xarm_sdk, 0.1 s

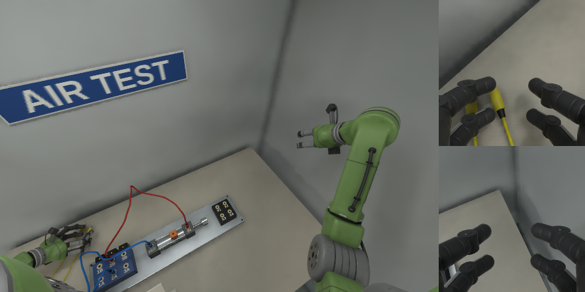R 589 -293 387, 61 13 -78, 14 -99 -5, 39, tips 18 -28 147, 18 27 146, -18 28 147, -18 -28 147. L 366 559 42, 69 -31 -66, -41 -91 0, 32, tips 18 24 146, 18 -24 147, -18 -25 147, -18 24 147. Base. Camera 111 3 864, 68 2 -73, 3 -100 0
right.set_servo_cartesian([588.6, -293.2, 387.1, -176.2, -38.4, 5.6])
right.set_gripper_position(265)
right.move_thumb(18.4, -27.9, 146.6)
right.move_index(18.4, 27.4, 146.3)
right.move_middle(-18.4, 27.7, 146.6)
right.move_ring(-18.4, -27.6, 146.6)
left.set_servo_cartesian([365.8, 559.0, 41.7, 180.0, -48.9, -24.3])
left.set_gripper_position(215)
left.move_thumb(18.4, 23.8, 146.4)
left.move_index(18.4, -24.1, 146.8)
left.move_middle(-18.4, -24.9, 146.8)
left.move_ring(-18.4, 23.9, 146.8)
base.move(0.0, 0.0, 0.0)

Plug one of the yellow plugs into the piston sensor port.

right.set_servo_cartesian([589.5, -292.5, 386.6, -176.1, -38.4, 5.6])
right.set_gripper_position(268)
right.move_thumb(18.4, -28.1, 146.6)
right.move_index(18.4, 27.6, 146.3)
right.move_middle(-18.4, 28.4, 146.3)
right.move_ring(-18.4, -28.2, 146.2)
left.set_servo_cartesian([366.8, 559.4, 40.8, 179.9, -48.9, -24.3])
left.set_gripper_position(216)
left.move_thumb(18.4, 23.9, 146.4)
left.move_index(18.4, -24.2, 146.7)
left.move_middle(-18.4, -24.0, 146.6)
left.move_ring(-18.4, 24.0, 146.8)
base.move(0.0, -0.2, 0.0)
